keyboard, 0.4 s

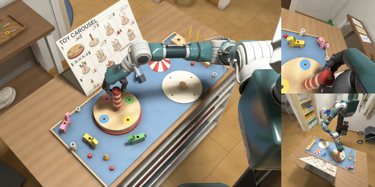R -93 1004 699, 0 100 0, -98 0 -20, 27, tips 15 25 124, 24 67 125, 6 66 125, -10 43 56, -22 41 51. Base. Camera 1193, 1 83 56, 100 -1 0

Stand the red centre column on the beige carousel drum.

> a3 f2 w1 x15
